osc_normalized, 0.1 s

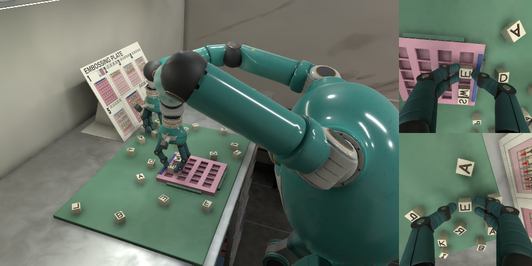R 620 -104 39, 0 0 -100, 92 -39 0, 32, tips 0 -25 145, 12 24 147, -12 24 147. L 470 81 46, -2 2 -100, 100 3 -2, 19, tips 0 19 145, 12 -17 147, -12 -17 146. Base. Camera 160 813 635, 25 -82 -51, -94 -33 6

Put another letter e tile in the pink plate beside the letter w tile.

[0.000, 0.000, 0.000, 0.000, 0.000, 0.000, 0.61, 0.000, 0.016, 0.000, 0.000, -0.016, 0.000, 0.000, -0.016, 0.000, 0.000, 0.000, 0.000, 0.000, 0.000, 0.000, 0.93, 0.000, 0.023, 0.009, 0.000, -0.023, 0.008, 0.000, -0.023, 0.007, 0.000, 0.000, 0.000]
